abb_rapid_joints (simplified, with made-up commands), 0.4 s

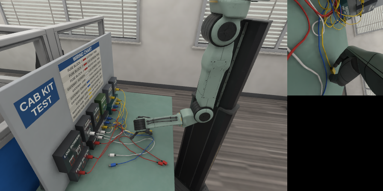R joints 40 -9 88 -46 -97 61, 156 -266 18, -54 21 -82, -37 -93 0, 16, tips 19 31 148, 20 80 150, 8 52 89, -13 49 80. Torso joints 832. Base. Camera 741 291 816, -58 -62 -53, -75 66 4
MoveAbsJ [40.1,-8.9,87.7,-46.4,-96.7,61.2], v10, fine, tool0;
g_MoveTo 16.2;
Set_thumb [19.4,31.2,148.5];
Set_index [20.1,80.5,150.1];
Set_middle [8.1,52.4,89.3];
Set_ring [-13.3,48.9,79.9];
Set_torso [832.1];
Set_base [0.0,0.0,0.0];

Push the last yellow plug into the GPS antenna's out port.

MoveAbsJ [40.2,-9.0,87.7,-46.2,-96.5,61.2], v10, fine, tool0;
g_MoveTo 8.7;
Set_thumb [19.4,36.2,148.4];
Set_index [21.1,75.5,150.1];
Set_middle [8.1,52.4,89.4];
Set_ring [-13.3,48.8,79.1];
Set_base [0.1,0.0,0.0];
